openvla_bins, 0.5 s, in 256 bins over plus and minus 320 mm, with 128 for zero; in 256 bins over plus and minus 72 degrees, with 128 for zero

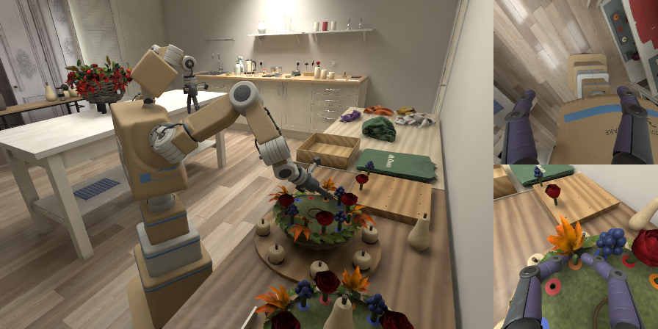R 281 104 984, 72 43 55, 42 37 -83, 16, tips 0 -17 145, 0 16 146. L -259 -247 1362, 4 91 42, 49 35 -80, 126, tips 0 75 146, 0 -74 147. Base. Camera 648, -4 -91 -42

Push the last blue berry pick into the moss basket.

121 125 123 128 128 128 40 128 128 128 128 129 128 128 128 128 128 128 128 255 128 128 128 128 128 128 128 128 128
